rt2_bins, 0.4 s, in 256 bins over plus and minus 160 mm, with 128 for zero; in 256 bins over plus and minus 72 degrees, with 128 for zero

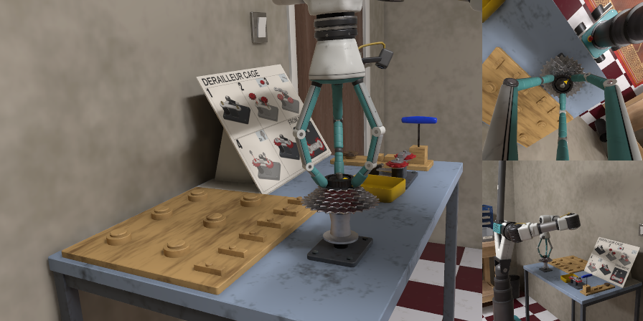R 351 -80 121, 0 0 -100, -34 94 0, 40, tips 0 -27 199, 23 13 199, -23 13 199. Camera 110 588 322, 51 -83 -23, -86 -51 -7

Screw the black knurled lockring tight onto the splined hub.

0 128 128 128 128 128 128 186 128 121 129 136 132 129 121 133 129
